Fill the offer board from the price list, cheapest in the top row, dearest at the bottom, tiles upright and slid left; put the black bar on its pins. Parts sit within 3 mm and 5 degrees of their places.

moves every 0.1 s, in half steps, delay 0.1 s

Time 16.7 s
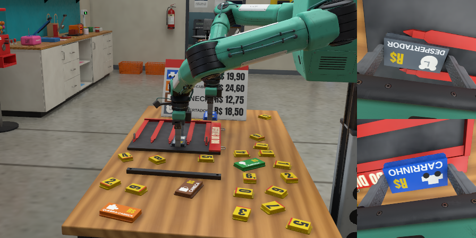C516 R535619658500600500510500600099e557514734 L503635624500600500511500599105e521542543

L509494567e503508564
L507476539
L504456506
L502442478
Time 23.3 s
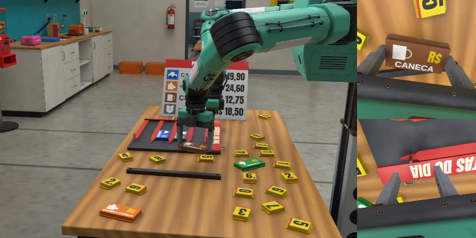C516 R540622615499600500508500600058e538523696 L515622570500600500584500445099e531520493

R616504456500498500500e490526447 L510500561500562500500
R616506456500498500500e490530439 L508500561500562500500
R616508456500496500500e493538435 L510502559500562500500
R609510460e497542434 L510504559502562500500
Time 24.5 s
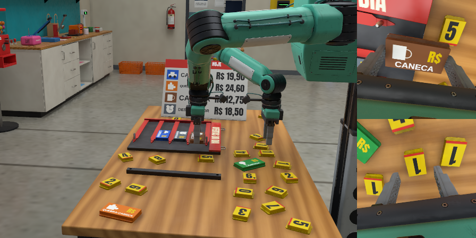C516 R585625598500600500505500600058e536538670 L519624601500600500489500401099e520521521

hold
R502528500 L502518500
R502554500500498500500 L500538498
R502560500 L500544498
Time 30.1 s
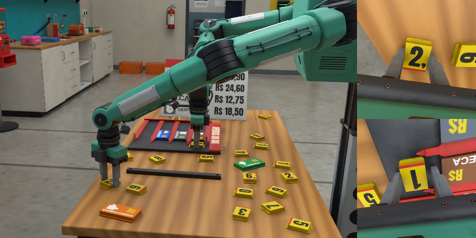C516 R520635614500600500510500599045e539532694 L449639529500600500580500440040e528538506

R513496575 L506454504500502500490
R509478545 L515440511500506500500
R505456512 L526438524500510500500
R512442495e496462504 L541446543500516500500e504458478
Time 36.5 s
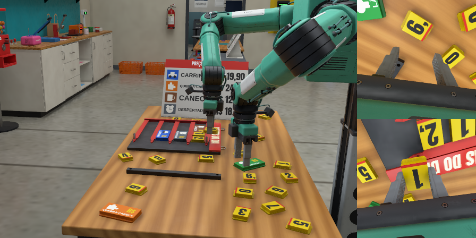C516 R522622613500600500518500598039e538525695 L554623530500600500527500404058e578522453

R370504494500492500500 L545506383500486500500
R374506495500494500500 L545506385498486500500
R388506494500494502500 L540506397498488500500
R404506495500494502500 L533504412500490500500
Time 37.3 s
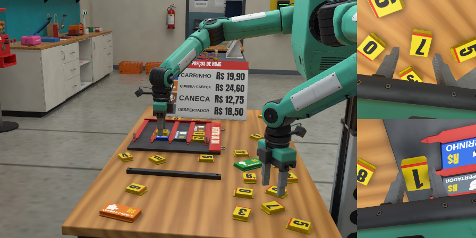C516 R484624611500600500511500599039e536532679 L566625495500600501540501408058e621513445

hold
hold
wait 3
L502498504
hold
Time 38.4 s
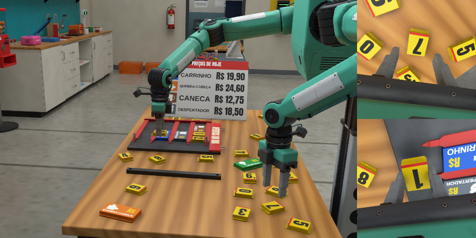C516 R484626611500600500511500599039e536533679 L567627495500600500541500409058e619514445

R502546502 L502560498500498500500e434512499
R500538502 L502550500e444512502
R502526502 L504530502
R504512502 L504510502500500500474
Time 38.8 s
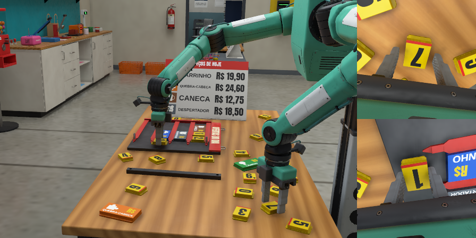C516 R483634611500600500511500599039e537538677 L567638495500600500541500409058e608516445

R505504510
R505498520500500500510
R507498545500500500506 L502498502
R509498567 L502496502
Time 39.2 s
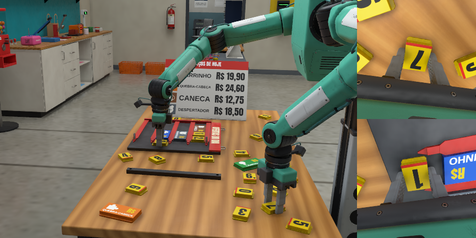C516 R484635617500600500511500599039e537538681 L567639495500600500541500409040e607516445

R512500581 L502476502
R512494577 L502456504500498500490
R509474547 L499442514500490500500
R507456515 L492440529500482500500
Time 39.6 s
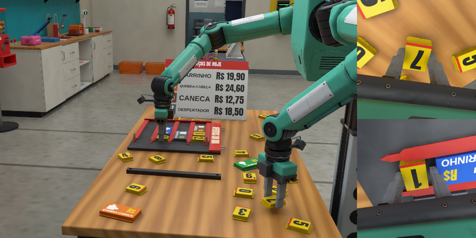C516 R486633630500600500511500599045e539535694 L567631496500600500544500410039e614513445

R514444499500504500500e495460514 L480448551500468500500
R528444502500508500513 L471462570500454500500
R549458510500512500500 L461474589500442500500
R571478515500518500500 L458484603500434500500
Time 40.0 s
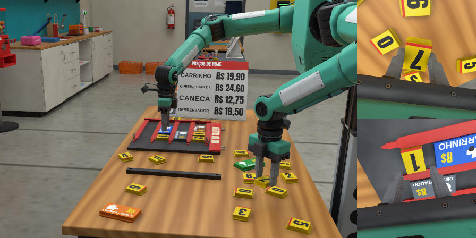C516 R492623630499600500516500599058e539526700 L560622510500600500570500429039e605517446

R589492517500522500500 L458492607500432500500
R599496517500524498500 L458496607500432502500
R605498518500526498500 L460498605500430502500e368534550
R605498518500526500500 L458498605502430500500
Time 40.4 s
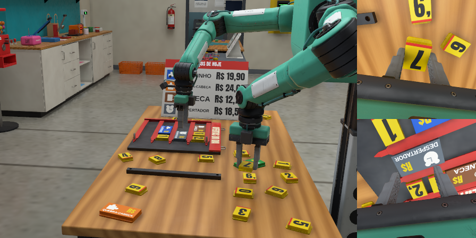C516 R514621634500600500535500594058e543523710 L550622535500600500598500479039e577525454

R605500518498526500500 L458498605502430500500
R605500518498526500500 L460500605500430500500
R607502518500526500500e518506531 L458498605500430500500
R605502518500526498500e516508525 L458498605500430500500
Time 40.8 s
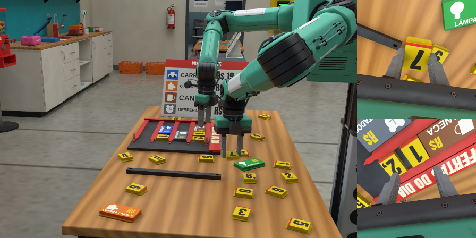C516 R534622637499600500551501586058e547523719 L541622555501600500597499524039e554533469

R605502518500526498500 L458500605502430502500
R605504516500526500500 L458502605500430502500
R605506518500526500500 L458502605500430500500e437540594
R605506518500526500500 L456502605500432502500e445538594
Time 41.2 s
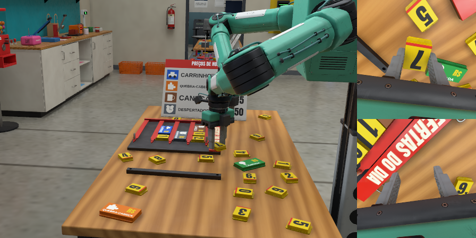C516 R556623640499600500566500575058e552528724 L532623577501600500572500569039e539542489

R603506518500526500500 L458504605502432502500e455538593
R601506515500526500500 L460504601502432502500e461534595
R593508515500524500500 L463502592500438500500e469532588
R579508512500520500500 L468504576500448500500e478526575
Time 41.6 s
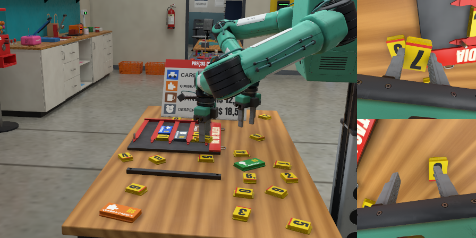C516 R577624644499600500579501561058e557537729 L523624599500600500531500595039e531550508

R558506508500514498500 L478504557502462502500e488520555
R540502505500508498500 L485500535502474502500
R520500499500504500500 L493498516
R508500499 L500500504500496500500
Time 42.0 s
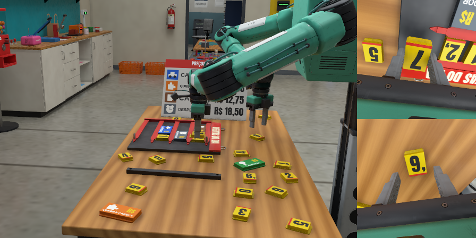C516 R586625645500600500584500555058e560543730 L519624608500600500511500599039e529553517

hold
L502498498
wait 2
R500498498 L502498498
R500500496 L502498496
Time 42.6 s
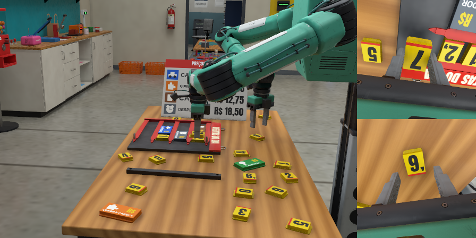C516 R586625645500600500584500555058e560543730 L519624608500600500510500599039e529553517

hold
hold
hold
R500526500 L500520500
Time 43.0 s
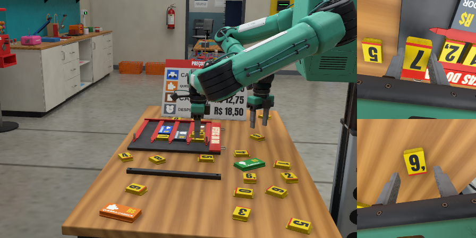C516 R585625645500600500584500555058e559543729 L519624608500600500510500599039e529553516

R500552500500498500500 L500540502
R500558502 L502546502
R500548500 L500536500
R502530500e500510494 L502526500
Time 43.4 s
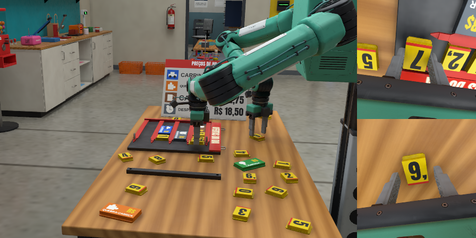C516 R585636645500600500583500555058e561549728 L519633608500600500510500599039e530557518

R502512498500500500474 L502514500
L501504508
L503500518500500500510
L507498543500500500506
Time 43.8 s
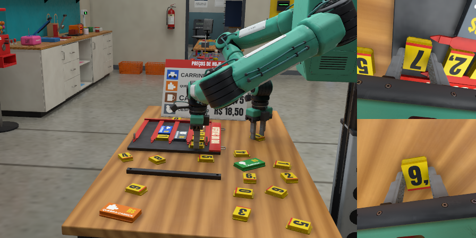C516 R585638645500600500583500555039e561549728 L519635610500600500511500599047e530558520

R502496500 L509498565
R502478500 L512498577
R500458500500502500490 L511494571
R490444495500508500500 L507478543
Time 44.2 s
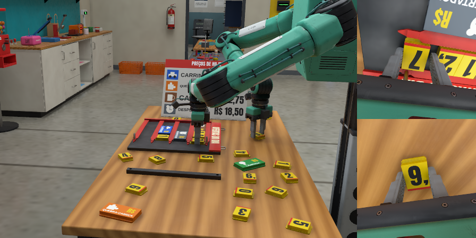C516 R585634645500600500584500555039e560547729 L521635625500600500511500599045e529561534

R477440490500516500500 L501458508
R457446481500528500500 L493444481500502500500
R440460475500540500500 L487440465500504500513
R422476470500550500500e487486491 L476458444500506500500
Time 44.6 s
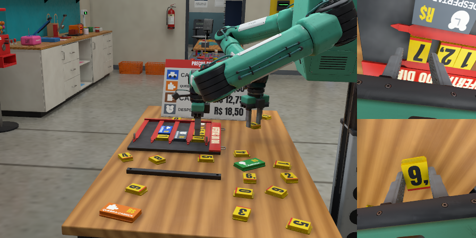C516 R576623642501600500593500537039e559541729 L519625623500600500512500599055e527556531

R412488467500556502500e483494483 L465480425500506500500e501470434
R408494467500560502500e484500477 L459494407500508500500
R408496467500560502500e486508477 L452496394500510500500
R410498467500560502500 L452496390500512500500
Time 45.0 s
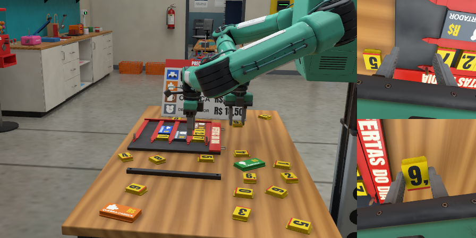C516 R554621635500600500599500489039e555541725 L509622601500600500519500598058e528550515

R410498467500560502500 L450496390500512500500
R408498467500560502500 L450498392500512500500
R408500469500558502500 L450500392500510500500
R410500469500558502500 L450500392500510500500
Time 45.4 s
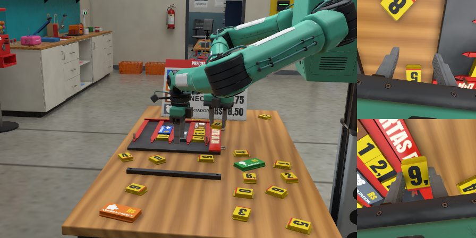C516 R536622628501600500587500451039e552545717 L499622581500600500526500596058e534545497

R410500469500560502500 L450500392498512500500
R408500469500560502500e478508450 L450500392498512500500e526476452
R408502469500558502500 L450502394500510500500e523480460
R408502469500558504500 L450502394500510502500e525484462
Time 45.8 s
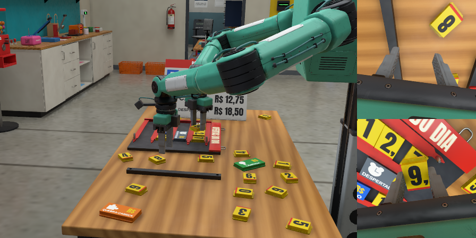C516 R513622621501600500553500415039e547547707 L486623555501600500535500594058e540540486

R410502469500560504500 L452504394500510502500e522486468
R410502469500560502500 L452504392500512500500
R412504471500558502500 L452504396500512500500
R420504474500552504500 L455506406500510502500
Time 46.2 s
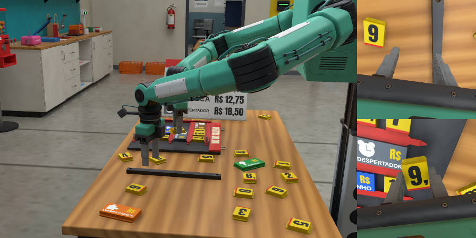C516 R496623615501600500517500401039e543549693 L476624534501600500542499591058e545538479

R433504479500544504500 L464504421498508502500
R451502486500532502500 L474502444
R469500492500522502500 L485500465500504500500
R486498497 L493500483
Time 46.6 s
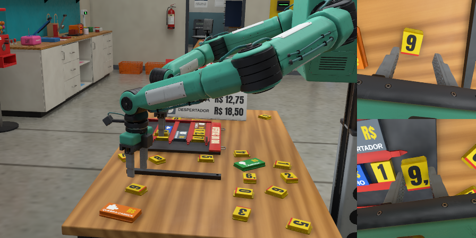C516 R484624611501600500491500400039e541550683 L470625521500600500546500589058e546538478

L500498496
R502498502500500502500
hold
hold
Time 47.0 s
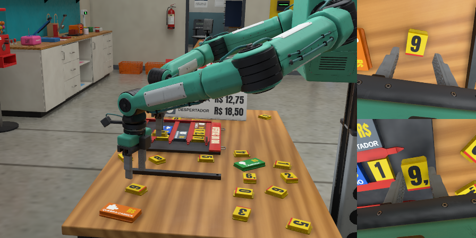C516 R483624611500600500489500401039e541550682 L469625520500600500547500588058e546538478

hold
hold
R504496502 L504496504
R504496504
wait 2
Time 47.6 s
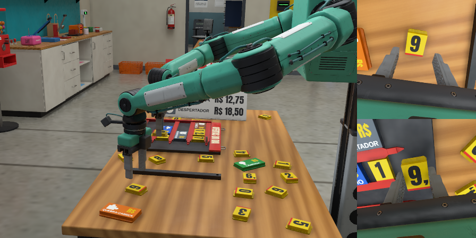C516 R484624611500600500490500401039e541549683 L469625520500600500547500588058e546538478

L502498502
hold
R502508500 L504512502
R504528500 L504540500
R504542500 L504556498
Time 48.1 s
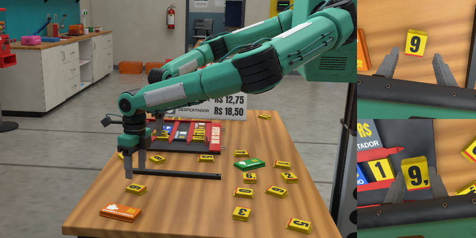C516 R483626611500600500490500401039e541551682 L470628520500600500547500588058e546540479

R502542502 L502554500
R502532502500498500500 L502540500
R504520502 L502520502
R506508506 L504504500498500502474
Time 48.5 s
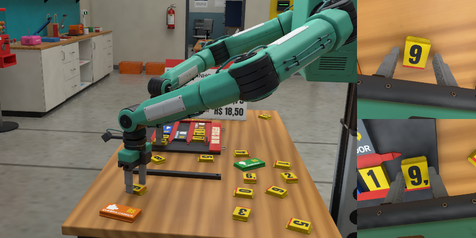C516 R483634611500600500490500400039e543554679 L469639520501600500547499588058e545544482

R505502512
R506500533500500500510
R510500557500500500506
R510498577 L500484502
